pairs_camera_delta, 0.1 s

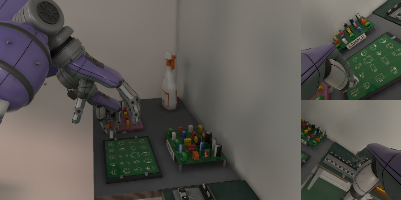R -93 33 632, 1 93 37, 99 -6 14, 96, tips 15 -12 123, 21 106 124, 4 106 125, -13 107 122. L -130 100 1009, 2 93 37, -98 9 -16, 0, tips 15 -38 124, 16 -57 125, 7 -45 63, -10 -43 55. Base. Camera 546, -1 -93 -37

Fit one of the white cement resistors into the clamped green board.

R: position x=+0 y=-1 z=+0 rotation rx=+0.0 ry=+0.0 rz=-0.1 | L: position x=+1 y=+20 z=-2 rotation rx=-0.2 ry=+0.1 rz=+0.0 thumb thumb_x=+2 thumb_y=-16 thumb_z=-6 index index_x=+3 index_y=+17 index_z=-7 middle middle_x=+0 middle_y=+1 middle_z=+0 ring ring_x=+0 ring_y=+0 ring_z=+0 | base forward=+0 left=+0 turn_left=+0.0
